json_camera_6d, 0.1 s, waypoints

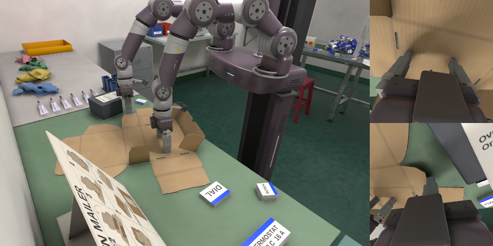R -258 -53 1078, 5 95 31, -30 -29 91, 0. L -83 75 910, -2 86 51, -32 -49 81, 94. Base. Camera 545, 2 -86 -51
{"right": {"position": [-0.258, -0.053, 1.078], "rotation": [-0.953, 0.138, -0.270, -0.299, -0.287, 0.910], "gripper": 0.000}, "left": {"position": [-0.083, 0.075, 0.910], "rotation": [-0.947, 0.148, -0.286, -0.321, -0.489, 0.811], "gripper": 0.094}, "base": [0.000, 0.000, 0.000]}

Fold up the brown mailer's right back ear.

{"right": {"position": [-0.253, -0.061, 1.054], "rotation": [-0.952, 0.143, -0.269, -0.302, -0.321, 0.898], "gripper": 0.000}, "left": {"position": [-0.083, 0.082, 0.914], "rotation": [-0.947, 0.152, -0.285, -0.322, -0.492, 0.809], "gripper": 0.094}, "base": [0.000, 0.000, -0.001]}
